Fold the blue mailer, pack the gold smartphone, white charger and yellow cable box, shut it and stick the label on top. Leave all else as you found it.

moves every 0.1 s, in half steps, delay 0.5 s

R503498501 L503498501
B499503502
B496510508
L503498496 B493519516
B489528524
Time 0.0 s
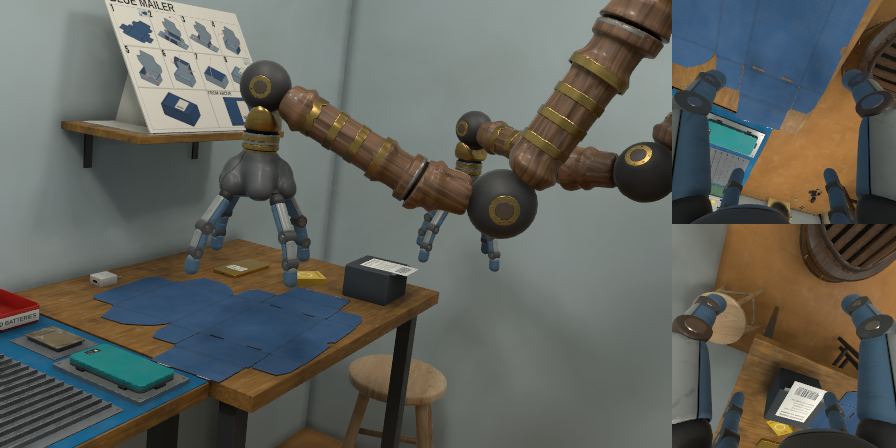C512 R579595655500600500424500436195t500390679i609500679m500609679r391500679e643530573 L472580543500600500577500564195t500610679i610500679m500390679r390500679e570544530

B486536530
L499500494 B483542535
B481546539
B480549542
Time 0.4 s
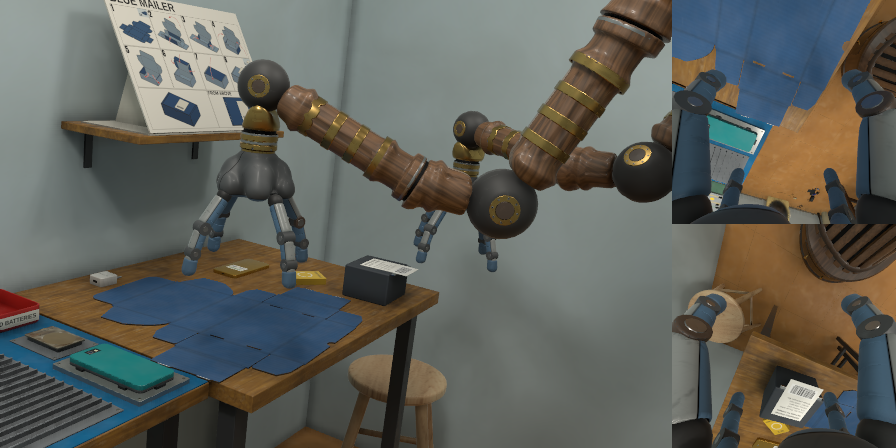C512 R576595652500600499425500434195t500390679i609500679m500609679r391500679e641530571 L471580538500600499576500566195t500610679i610500679m500390679r390500679e569544527

B479550543
B479549543
B481546541
B483542537
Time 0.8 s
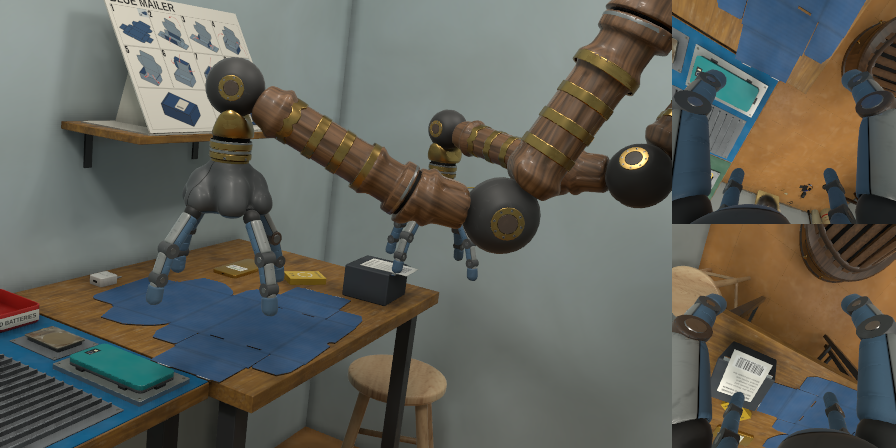C512 R557595625500600500431500427195t500390679i609500679m500609679r391500679e632530554 L464580501500600500569500573195t500610679i610500679m500390679r390500679e563544504

R505500503 B485537532
B488530525
B492521518
B495512511
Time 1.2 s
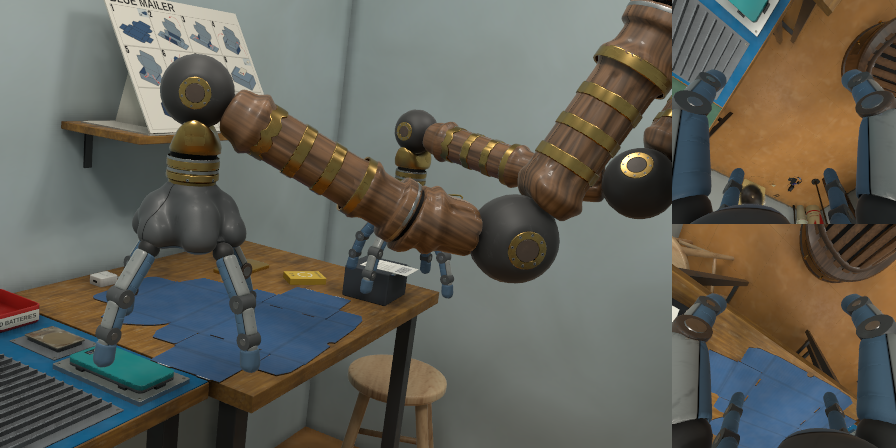C512 R537595588500600500441500419195t500390679i609500679m500609679r391500679e621530527 L461580452500600500559500581195t500610679i610500679m500390679r390500679e559544468

hold
hold
hold
hold
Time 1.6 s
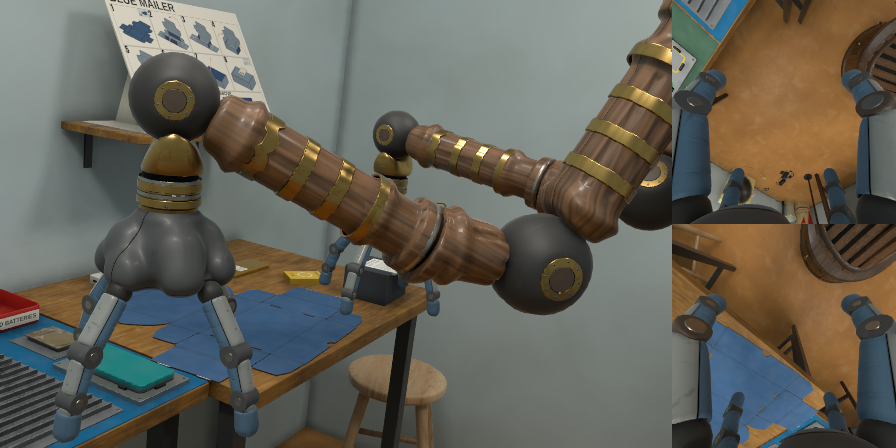C512 R527595560500600500449501414195t500390679i609500679m500609679r391500679e615530506 L463580418500600501551499586195t500610679i610500679m500390679r390500679e559544441

hold
hold
hold
hold
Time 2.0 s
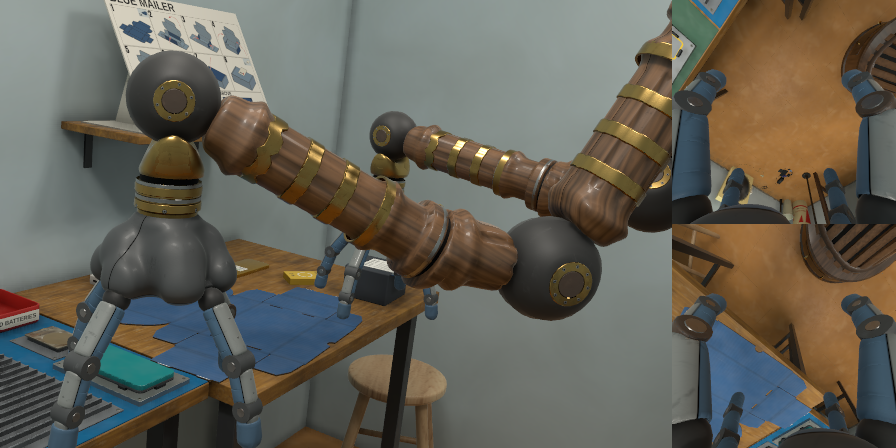C512 R526595558500600500450500413195t500390679i609500679m500609679r391500679e614530502 L464580415500600500550500587195t500610679i610500679m500390679r390500679e560544436

hold
hold
R502498500 L500494502500502502500
L493490507500508502500
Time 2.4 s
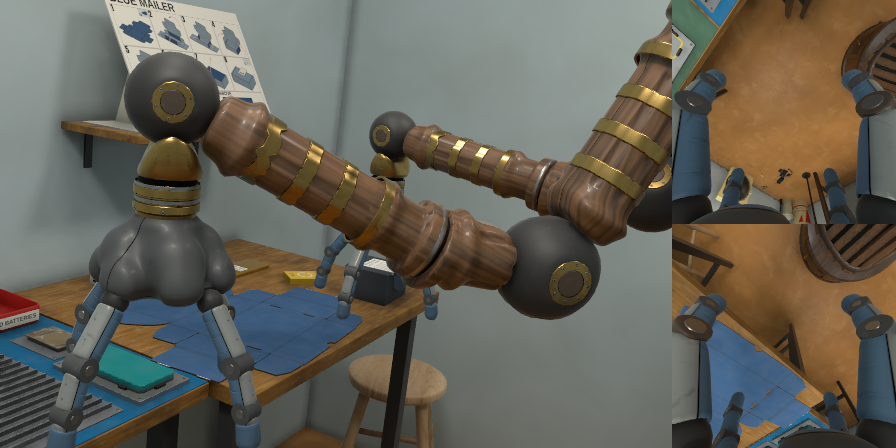C512 R526595557500600500450500413195t500390679i609500679m500609679r391500679e614530501 L463580414500600500550500587195t500610679i610500679m500390679r390500679e560544436

L486484516503514504500
L479478525503518506500
L474470532503524508500e483492490
L469464538503530510500e480490487
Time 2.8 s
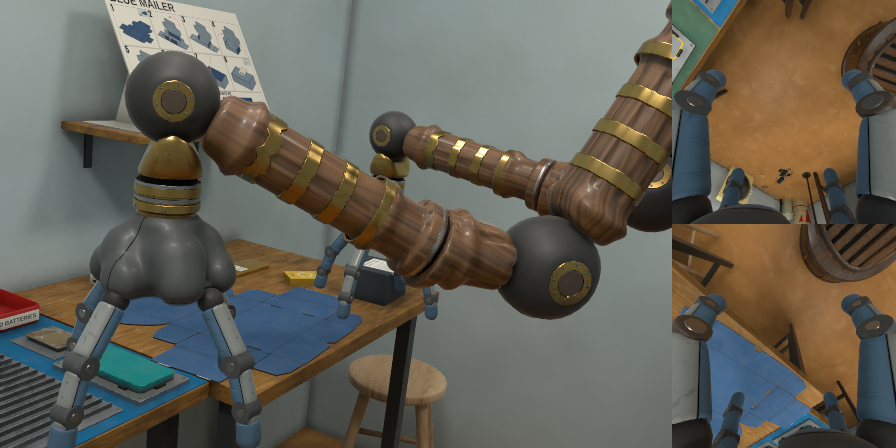C512 R526595557500600500450500413195t500390679i609500679m500609679r391500679e614530501 L463580415500600500550500586195t500610679i610500679m500390679r390500679e560544436

L467458543504536512500e478486489
L464454551504542514500e474484489
L463450557504546514500e472484488
L464446563504550514500e468482484
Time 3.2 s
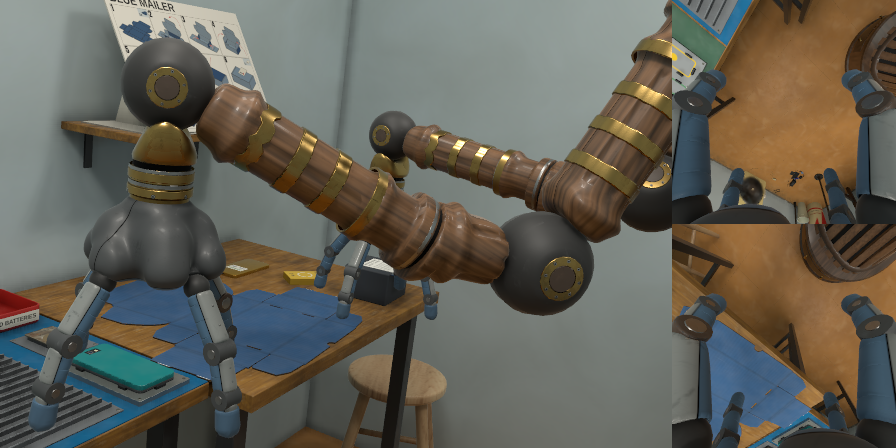C512 R525595557500600500450500413195t500390679i609500679m500609679r391500679e614530501 L459577419497600502560500580195t500610679i610500679m500390679r390500679e558543436

L467442569502556514500e467480482
L469440573500560516500e467478480
L472438578500564518500e467474478
L479434582500566518500e465472476
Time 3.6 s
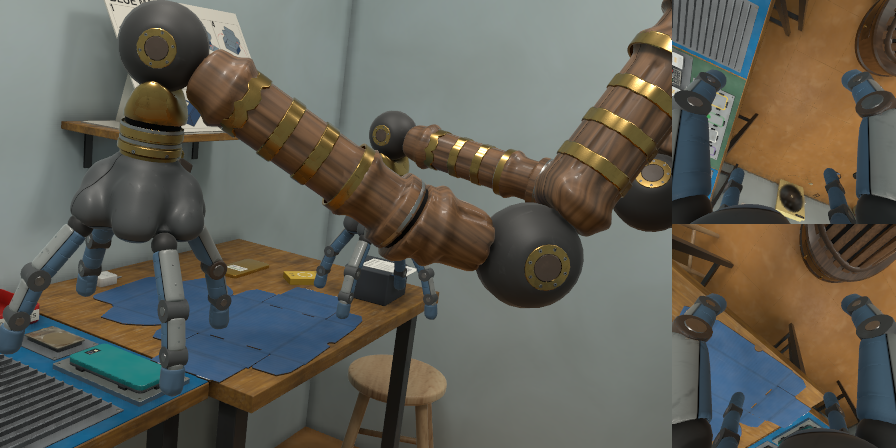C512 R525595557500600500450500413195t500390679i609500679m500609679r391500679e614529501 L450568429489599506581505559195t500610679i610500679m500390679r390500679e554541434

L483430585498570518500e460468475
L490430592494572519500e456464474
L493426602493572521500e452458476
L498422609491572521500e447452481
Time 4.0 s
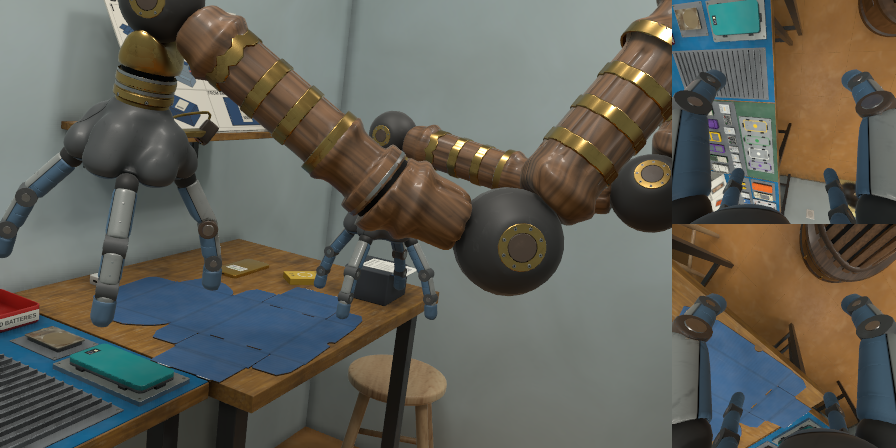C512 R525595557500600500450500413195t500390679i609500679m500609679r391500679e614530501 L442555445483598512597515519195t500610679i610500679m500390679r390500679e547537430

L505426610489570522500e446446485
L514434607489568520500e448446487
L526444603488568516500e450446489
L535456594486568514500e452444488
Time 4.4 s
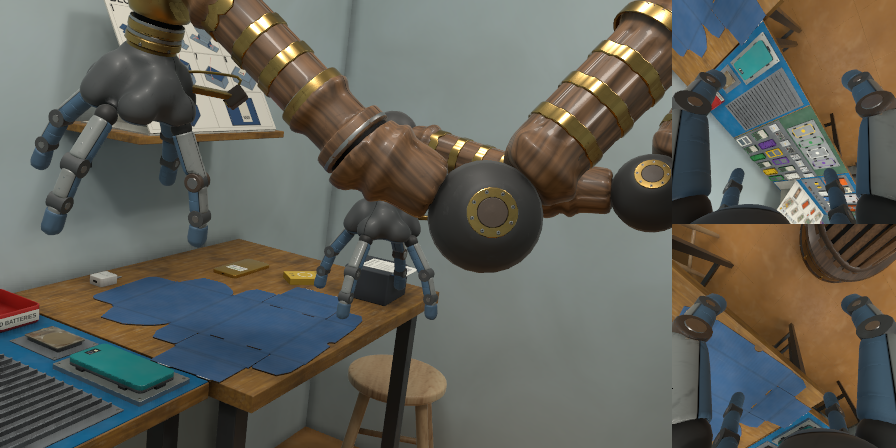C512 R525595557500600500450500413195t500390679i609500679m500609679r391500679e614530501 L438541465478596519590528465195t500610679i610500679m500390679r390500679e539530425

L542468585484566514500e458444487
L549478576485562510500e460444487
L553486566485560508500e462446489
L554494553483556506500e466448490
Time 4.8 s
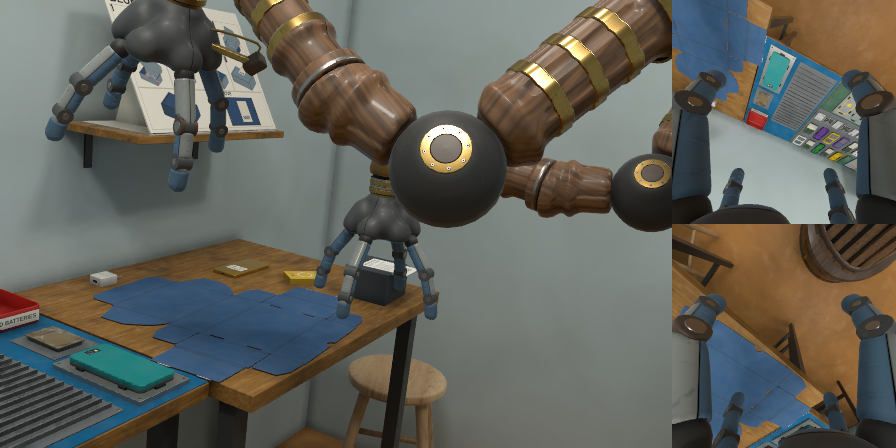C512 R525595557500600500450500413195t500390679i609500679m500609679r391500679e614530501 L439526488475594522554533423195t500610679i610500679m500390679r390500679e528519421

L552502543482552504500e471448492
L551508534484550500500e473450492
L550512524486546498500e477456493
L547514516486540498500e479458493
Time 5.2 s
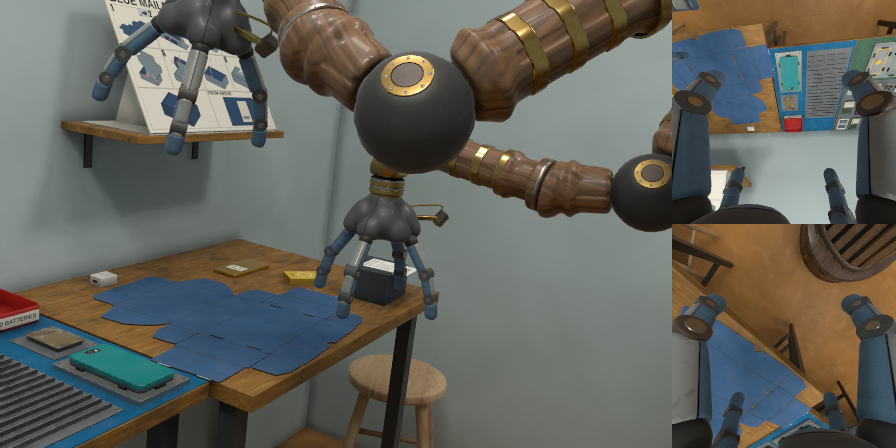C512 R525595557500600500450500413195t500390679i609500679m500609679r391500679e614530501 L449520506477595521507524403195t500610679i610500679m500390679r390500679e518507418

L543514508486536498500e481460494
L539516503488532498500e485464496
L534516499489528495500e487468496
L530514498489522495500e488472500
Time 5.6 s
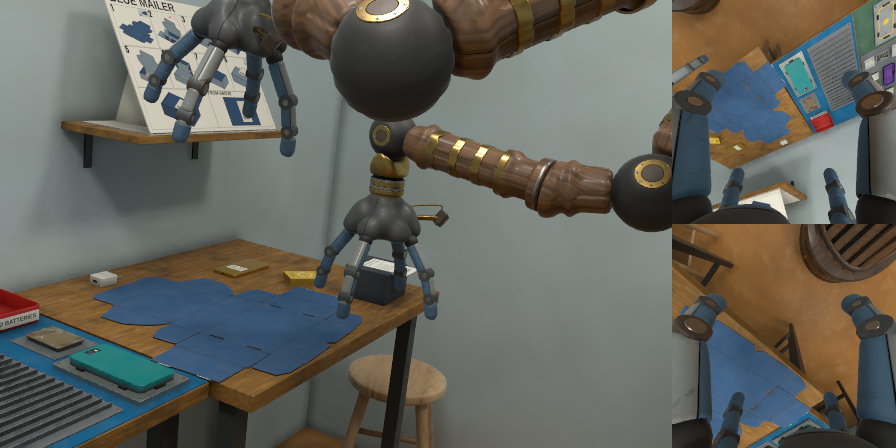C512 R526595557500600500450500413195t500390679i609500679m500609679r391500679e614530501 L460522515482597516468510406195t500610679i610500679m500390679r390500679e512495416

L526510497492518497500e490478501
L520506497494514497500e494484501
L514504498496510499500e496488501
L510502499e496492503
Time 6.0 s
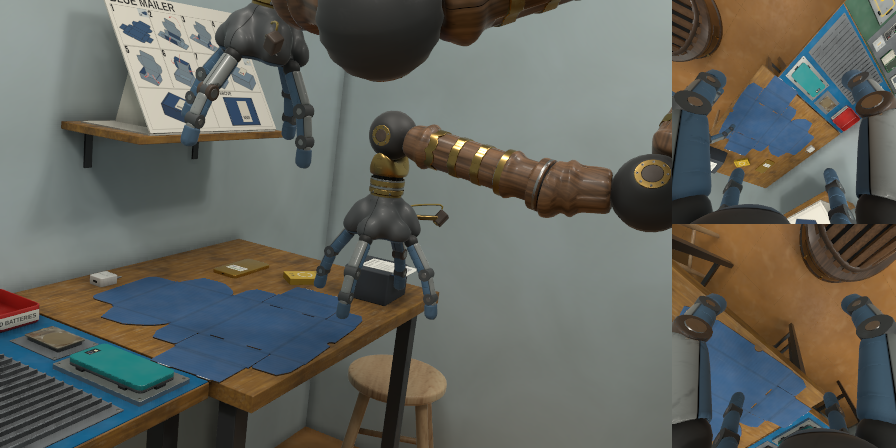C512 R525595557500600500450500413195t500390679i609500679m500609679r391500679e614530501 L468526516487599510444501417195t500610679i610500679m500390679r390500679e508487414

hold
hold
L504498501500500500500
L504498501
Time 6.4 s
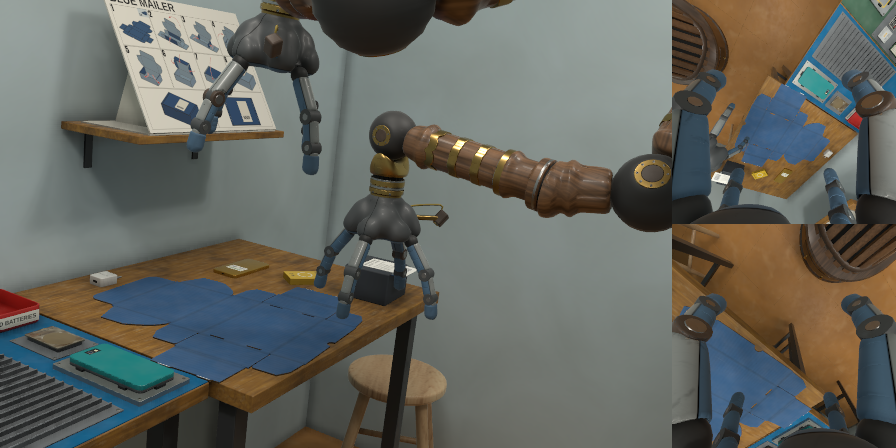C512 R525595557500600500450500413195t500390679i609500679m500609679r391500679e614530501 L473529515490599505433497426195t500610679i610500679m500390679r390500679e506482413

hold
hold
hold
L506496501
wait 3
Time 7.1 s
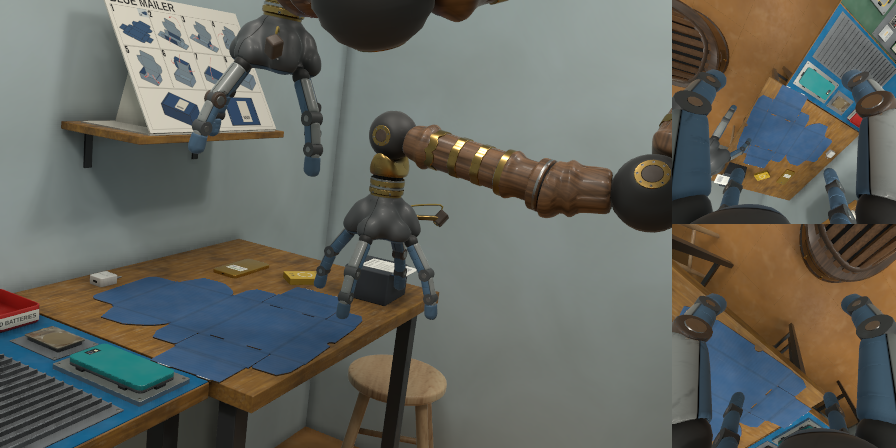C512 R525595557500600500450500413195t500390679i609500679m500609679r391500679e614530501 L474529515490599505433497426195t500610679i610500679m500390679r390500679e506481413

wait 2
R500498502
R499496504498500502500
R497494506
R495494509498502502500
R493492511499502504500e492500513
R494490513499502504500e492504517
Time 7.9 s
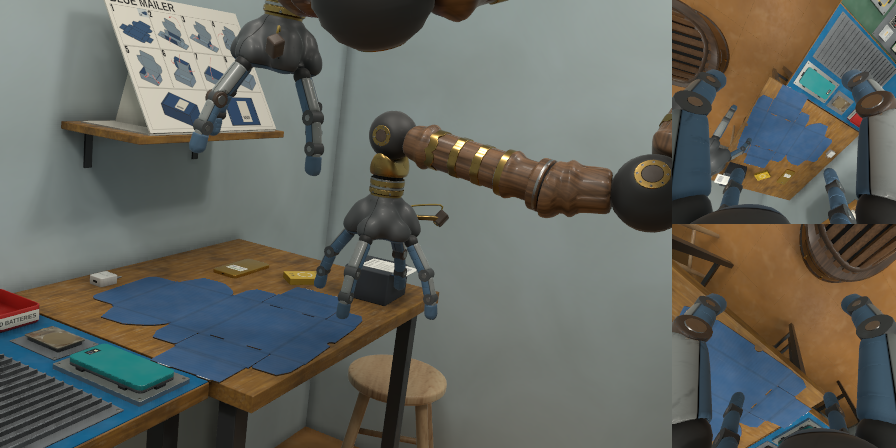C512 R525595557500600500450500413195t500390679i609500679m500609679r391500679e614530501 L474529515490599505433497426195t500610679i610500679m500390679r390500679e506481413

R492490515499502504500e488502516
R488488516497502506500e486498514
R486486516497502506500e486498516
R486486518497502506500e485500520
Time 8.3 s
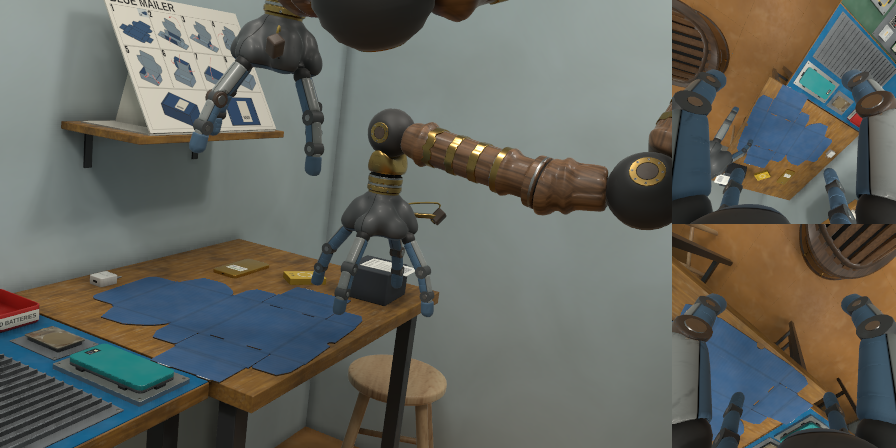C512 R524594558499600499449498414195t500390679i609500679m500609679r391500679e613529502 L474529515490599505433497426195t500610679i610500679m500390679r390500679e506481413

R485486522497502506500e485500522
R485484524495502509500e483498522
R483482524495502509500e483498524
R484480528497502508500e483500526
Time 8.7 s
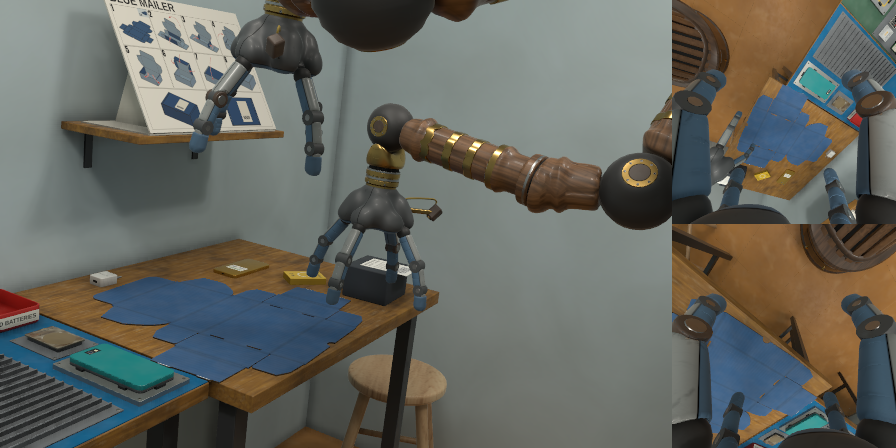C512 R521592562495600497448495415195t500390679i609500679m500609679r391500679e611530505 L474529515490599505433497426195t500610679i610500679m500390679r390500679e506481413

R482478531497502508500e484500528
R482478533495502511500e484500530
R482478533495504511500e484502530
R484476534495504511500e484502532
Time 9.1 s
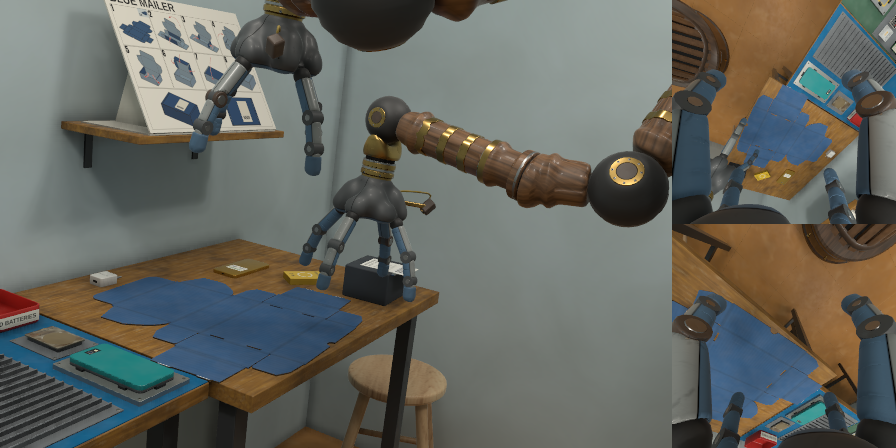C512 R516589566490599494447490416195t500390679i609500679m500609679r391500679e609530509 L474529515490599505433497426195t500610679i610500679m500390679r390500679e506481413

R485474536495502511500e484500534
R483474539496502513500e485500536
R485474540496502513500e485500538
R487472542495502511500e485500540
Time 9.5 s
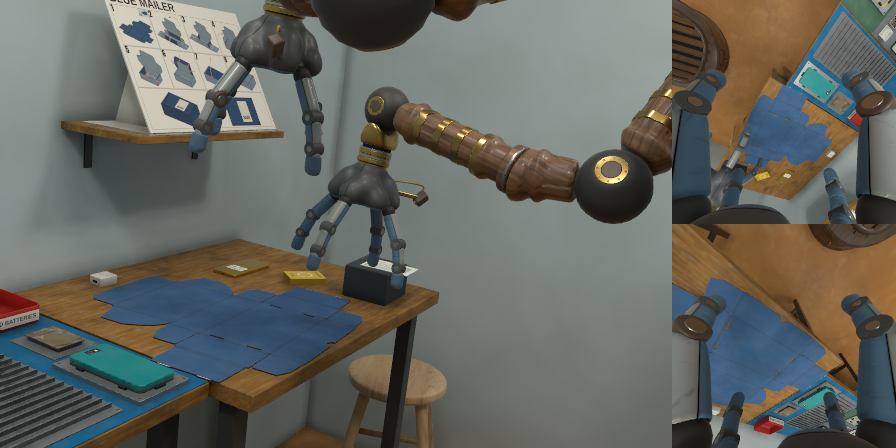C512 R512584573484598492447484417195t500390679i609500679m500609679r391500679e606531515 L474529515490599505433497426195t500610679i610500679m500390679r390500679e506480412

R487472542496502513500e487500542
R487472542496502513500e489502542
R492470543496500513500e490502544
R494470545494500513500e492502545
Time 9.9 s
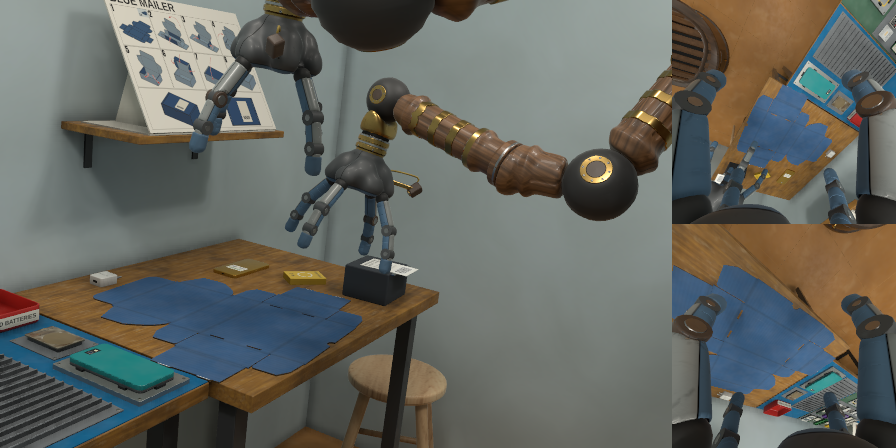C512 R507579581476596489447477419195t500390679i609500679m500609679r391500679e604531522 L474529515490599505433497426195t500610679i610500679m500390679r390500679e506481412

R494470545494500513500e492500547
R496470545496500513500e494500547
R500470546496500513500e498502547
R502470546496500513500e498502547
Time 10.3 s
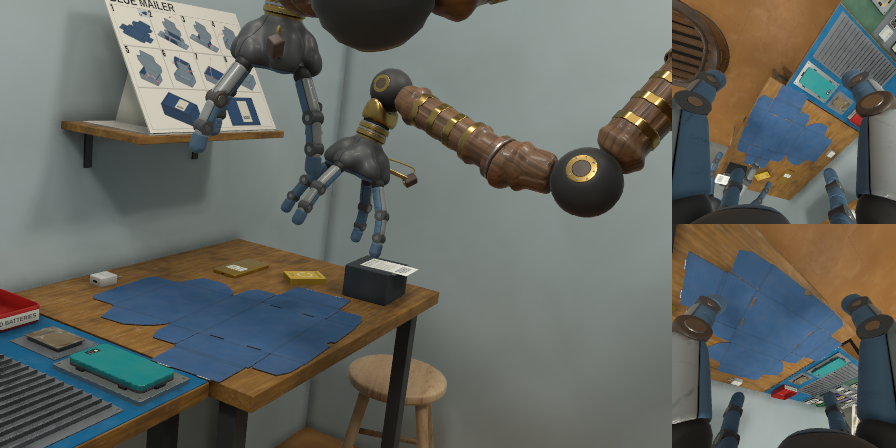C512 R503573590468594486448470420195t500390679i609500679m500609679r391500679e602532531 L474529515490599505433497426195t500610679i610500679m500390679r390500679e506481412

R504472546495500511500e500502548
R506472544495500511500e502500548
R510472543496500513500e506500548
R512472543496498513500e506502548
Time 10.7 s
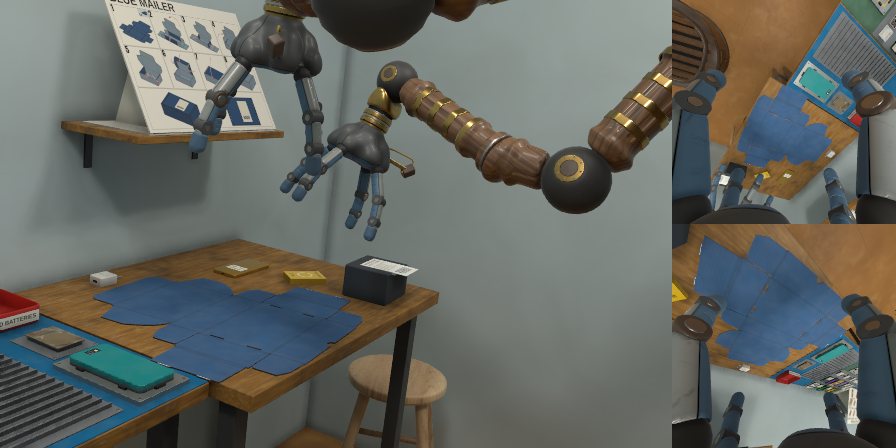C512 R501566600460590483451463421195t500390679i609500679m500609679r391500679e601533540 L474529515490599505433497426195t500610679i610500679m500390679r390500679e506481412

R514474543495498511500e507502550
R518474542493498511500e511502549
R519476540493498511500e512502547
R521478538495496511500e514502547
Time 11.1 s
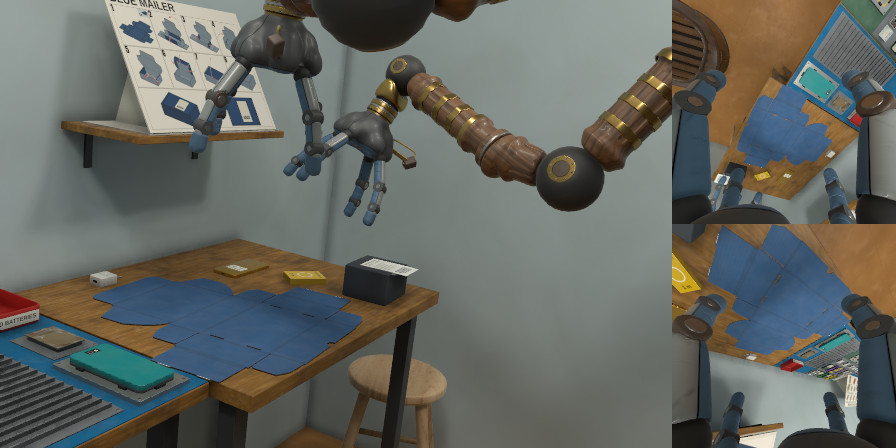C512 R501560610453586480454457422195t500390679i609500679m500609679r391500679e602534551 L474529515490599505433497426195t500610679i610500679m500390679r390500679e506481412

R523476535495496511500e516502544
R527476535493498511500e518500544
R529480533493496509500e520502544
R530480530495496509500e520502544
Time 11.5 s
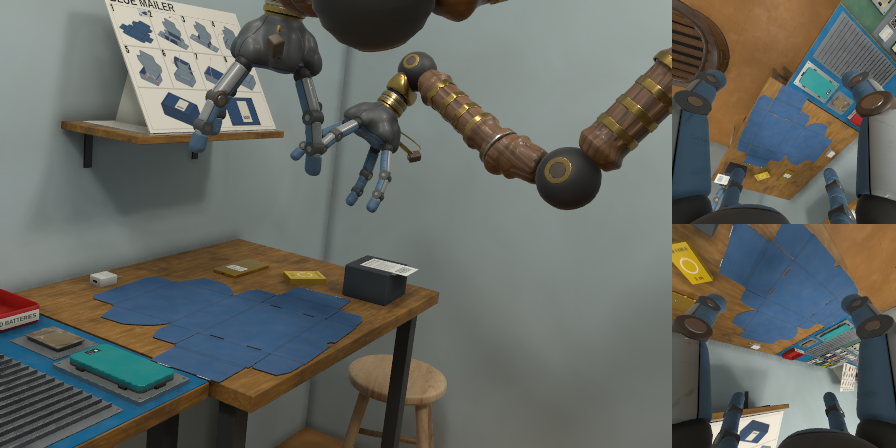C512 R504554619447581476459450423195t500390679i609500679m500609679r391500679e605535561 L474529515490599505433497426195t500610679i610500679m500390679r390500679e506481412

R528478529495494509500e521500540
R526476525497492510500e519498540
R523474521499492510500e519498540
R520472517501490510500e517496540
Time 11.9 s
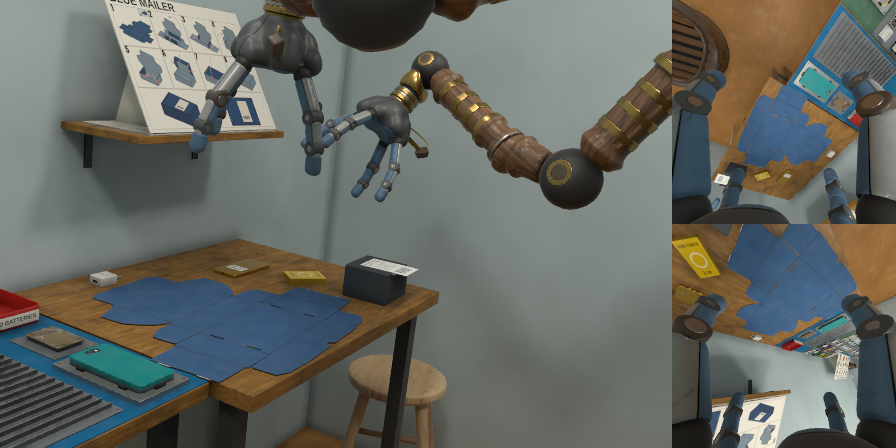C512 R508549626442576471465445424195t500390679i609500679m500609679r391500679e609536570 L474529515490599505433497426195t500610679i610500679m500390679r390500679e506481412

R514466514503486510500e513490541
R510464511507484509500e512488543
R505462507509482509500e510486545
R503462504511480509500e508484545
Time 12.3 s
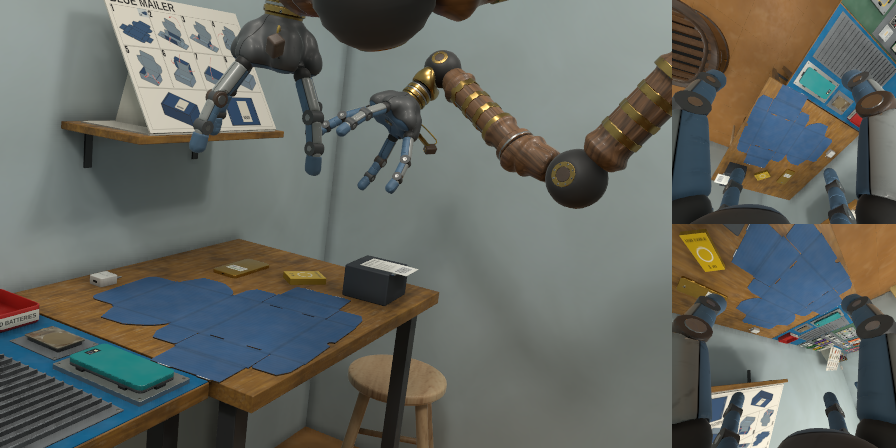C512 R514544632438571467473441424195t500390679i609500679m500609679r391500679e614537578 L474529515490599505433497426195t500610679i610500679m500390679r390500679e506481412

R500462500515478508500e508482545
R502464500517478506500e508480547
R504470499517478506500e510480547
R508476499515478504500e514480547
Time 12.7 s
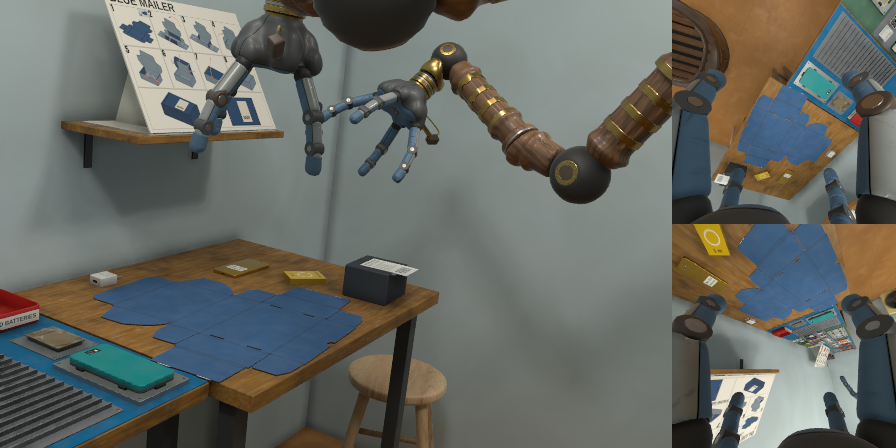C512 R516537635437569463485443419195t500390679i609500679m500609679r391500679e619536587 L474529515490599505433497426195t500610679i610500679m500390679r390500679e506481412

R510480499514478502500e514478547
R512486498514478502500e516478546
R514490498514480500500e518478544
R514490496512482496500e516478542
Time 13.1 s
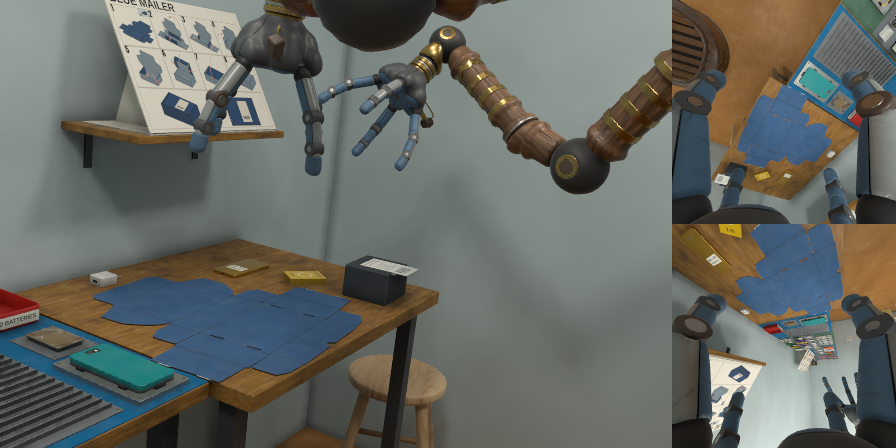C512 R516529635440570462502453412195t500390679i609500679m500609679r391500679e621532596 L474529515490599505433497426195t500610679i610500679m500390679r390500679e506481412

R511490494511486494500e512474543
R507490493511488492500e512472543
R505488491509492491500e508468543
R502488488509496489500e506466542
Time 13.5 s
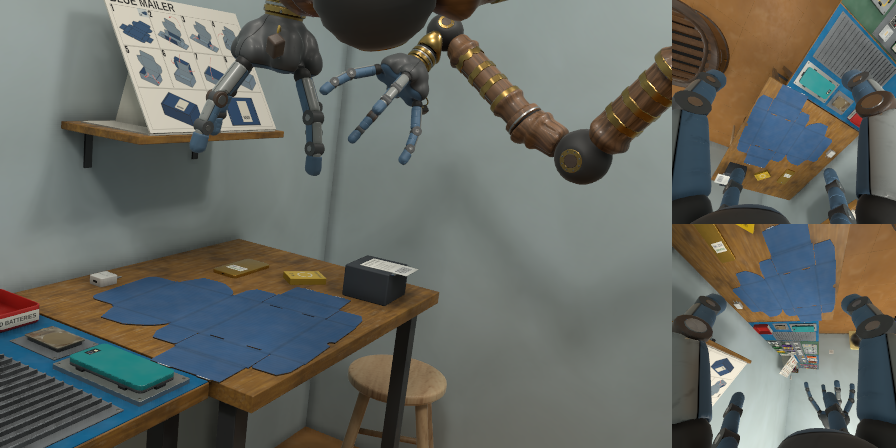C512 R518526635446574461518464408195t500390679i609500679m500609679r391500679e625529606 L474529515490599505433497426195t500610679i610500679m500390679r390500679e506481412

R500488488511500488500e501464540
R498488488510504487500e499462538
R498488486510506487500e495458537
R498490488510506487500e495458537
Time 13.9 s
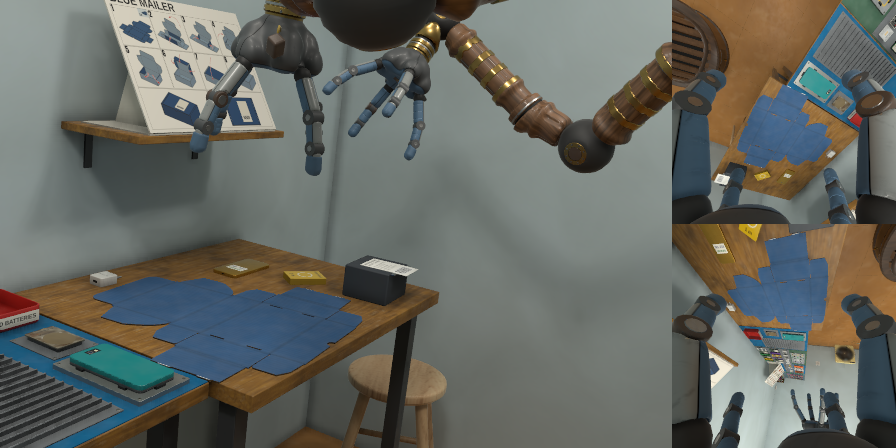C512 R519525633454580462526471408195t500390679i609500679m500609679r391500679e629524615 L474529515490599505433497426195t500610679i610500679m500390679r390500679e506481412

R501494490508508487500e495458535
R503496492508510487500e496460533
R505498493510510487500e496460529
R507502495510510487500e496462527
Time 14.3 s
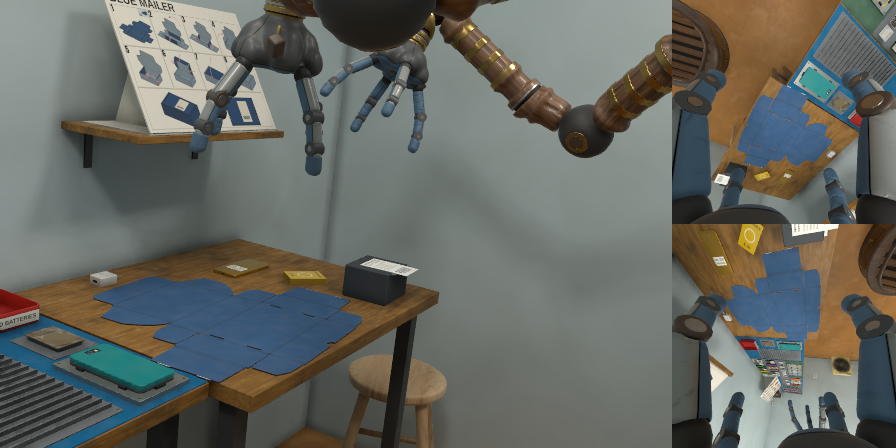C512 R519523631462587469522476405195t500390679i609500679m500609679r391500679e631517623 L474529515490599505433497426195t500610679i610500679m500390679r390500679e506481412

R510504497511510488500e497462527
R510506499509510489500e499464524
R512506500509508489500e497466521
R512506502509508491500e498470518
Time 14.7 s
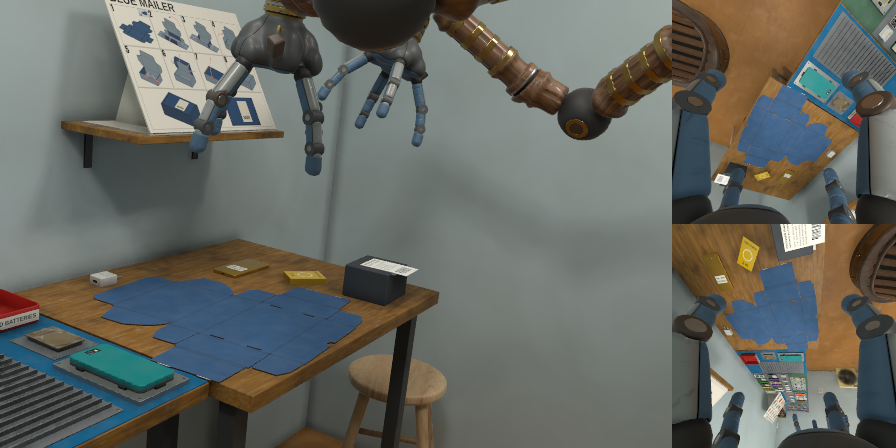C512 R519522629470593479513482403195t500390679i609500679m500609679r391500679e631509631 L474529515490599505433497426195t500610679i610500679m500390679r390500679e506481412

R514508502509510491500e498472516
R514508502507508491500e498472516
R512508502507508493500e498474514
R513506504507508493500e500476512
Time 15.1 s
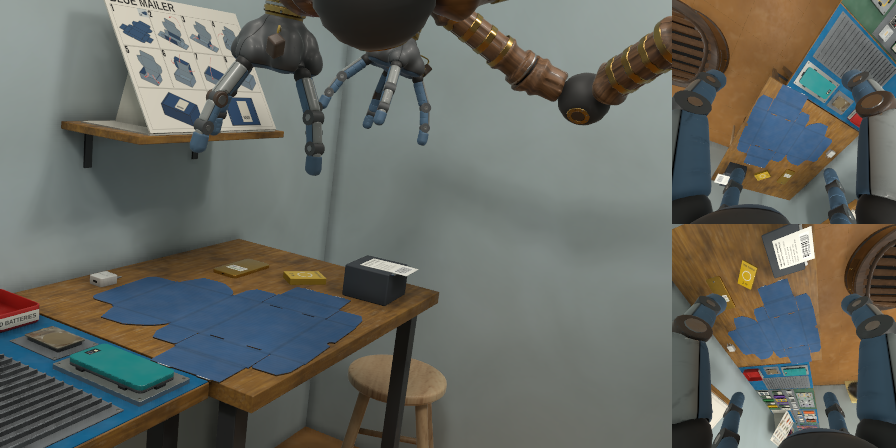C512 R521524629477597488503489401195t500390679i609500679m500609679r391500679e632501637 L474529515490599505433497426195t500610679i610500679m500390679r390500679e506481412

R515506504505506495500e499478510
R515506504505506495500e499482508
R513506504505506495500e495484507
R510504503503504496500e495486507
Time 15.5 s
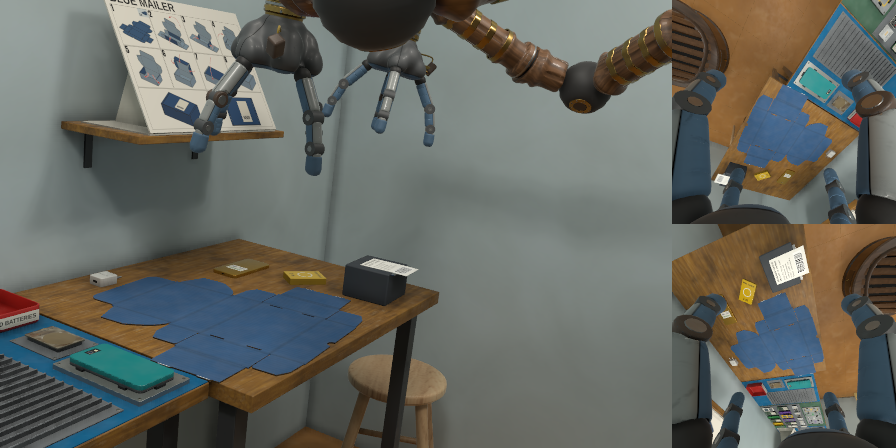C512 R524526630484599496496495400195t500390679i609500679m500609679r391500679e633495641 L474529515490599505433497426195t500610679i610500679m500390679r390500679e506481412

R508504503504502497500e495488505
R506502501504502497500e494490503
R506500501502502498500e494492501
R506500501e494496501
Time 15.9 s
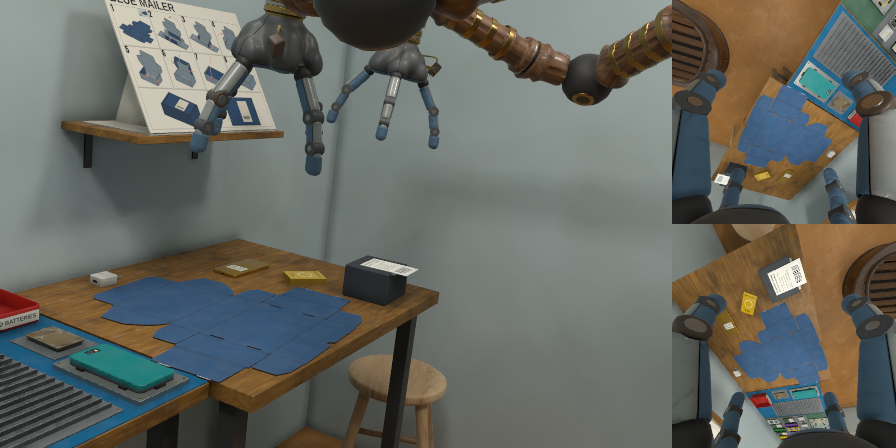C512 R526528632488599501491500400195t500390679i609500679m500609679r391500679e634491643 L474529515490599505433497426195t500610679i610500679m500390679r390500679e506481412

Re494496501
hold
hold
hold
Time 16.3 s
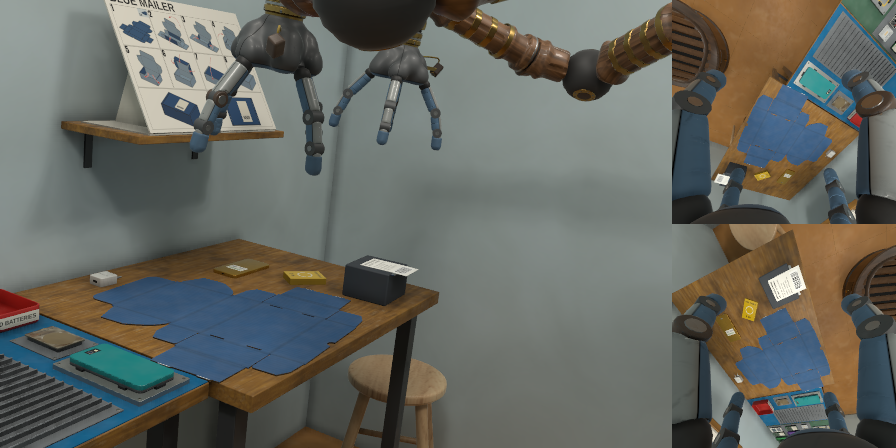C512 R528529633490599504489503401195t500390679i609500679m500609679r391500679e634488645 L474529515490599505433497426195t500610679i610500679m500390679r390500679e506481412

hold
hold
R504498497
hold
R504498497
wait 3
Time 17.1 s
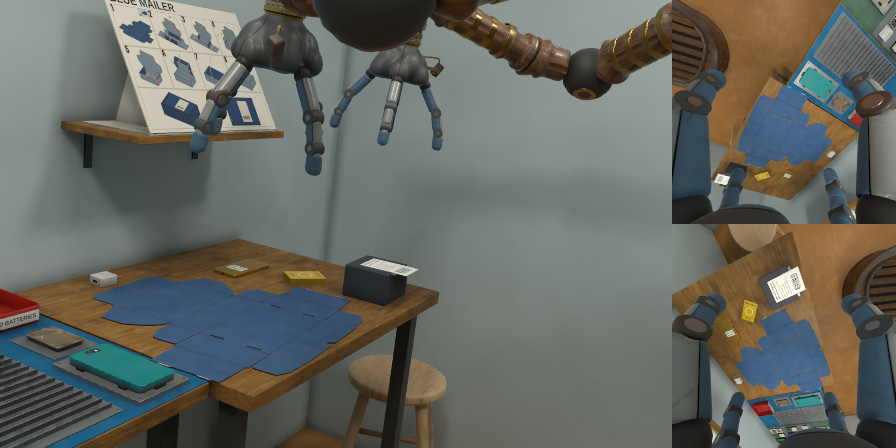C512 R528529633490599504488503401195t500390679i609500679m500609679r391500679e635488645 L474529515490599505433497426195t500610679i610500679m500390679r390500679e506481412

R502502498 L502502500
R502510498e492512497 L502510500e497512508
R502522500e492524499 L504522497e497524508
R502534500e494534499 L504534497e497536506
R502542500e494540499 L502542500e499542506
R504550499e496546497 L502550500e499548508
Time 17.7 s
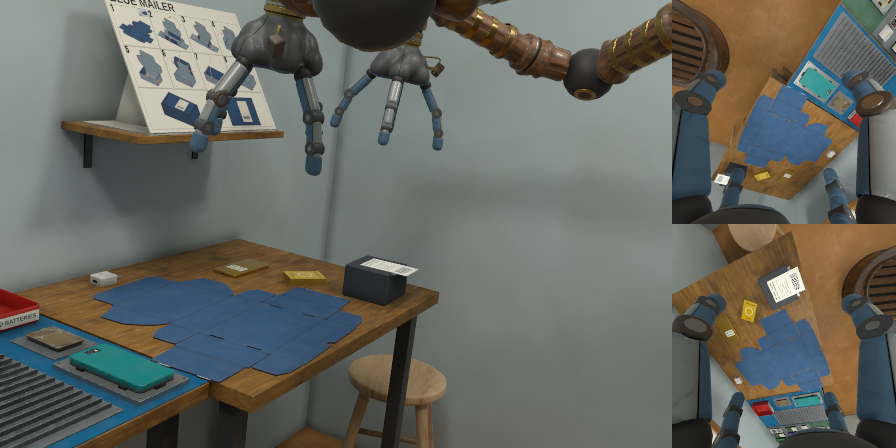C512 R528529633490599504488503401195t500390679i609500679m500609679r391500679e635488645 L474529515490599505433497426195t500610679i610500679m500390679r390500679e506481412

R504548499e496546497 L502548500e499546508
R502542498e494542497 L502542498e499542506
R502538498e492538499 L502538498e499540506
R504538497e494538499 L504538497e497540506
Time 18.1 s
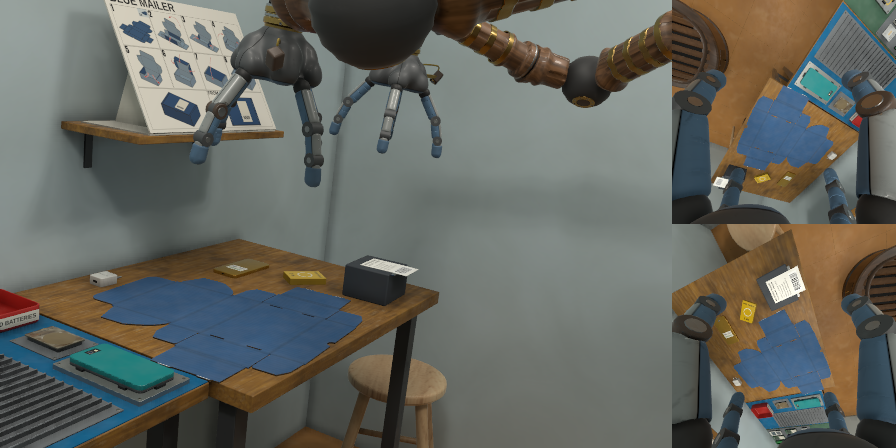C512 R528534633490599504488503401195t500390679i609500679m500609679r391500679e635493645 L474534515490599505433497426195t500610679i610500679m500390679r390500679e506486412

R504540499e494540499 L502540500e497540508
R502540500e494540497 L502540500e497542508
R502536500e492538499 L502536500e497540508
R502540498e494540499 L502538500e497540506
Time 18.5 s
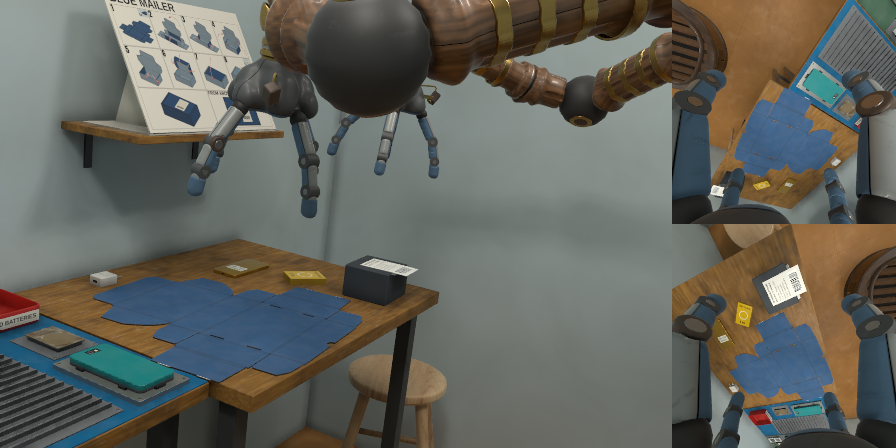C512 R528545633490599504488503401195t500390679i609500679m500609679r391500679e635503645 L474545515490599505433497426195t500610679i610500679m500390679r390500679e506496412

R502540498e494542499 L502540498e499542506
R502540500e494542497 L504542497e499542506
R502538500e494538499 L504538499e497540506
R502538500e494538499 L502538500e497540508
